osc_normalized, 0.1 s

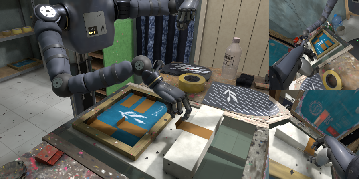R 695 -97 102, 25 3 -97, 96 15 25, 28, tips 15 25 124, 24 68 125, 6 68 125, -10 40 66, -22 40 59. L 477 243 329, 0 0 -100, -13 99 0, 28, tips 15 -25 124, 24 -68 125, 6 -68 125, -10 -40 66, -21 -39 59. Base. Camera 999 -634 538, -61 63 -48, 72 69 -1

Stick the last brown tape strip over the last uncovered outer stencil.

[0.015, 0.002, -0.043, 0.000, 0.000, 0.000, 0.57, 0.000, 0.015, 0.000, 0.000, -0.016, 0.000, 0.000, -0.016, 0.000, 0.000, 0.000, 0.000, 0.000, 0.000, 0.000, 0.000, 0.000, 0.000, 0.000, 0.000, 0.000, 0.41, 0.000, 0.000, 0.000, 0.000, 0.000, 0.000, 0.000, 0.000, 0.000, 0.000, 0.000, 0.000, 0.000, 0.000, 0.000, 0.000, 0.000, 0.000]
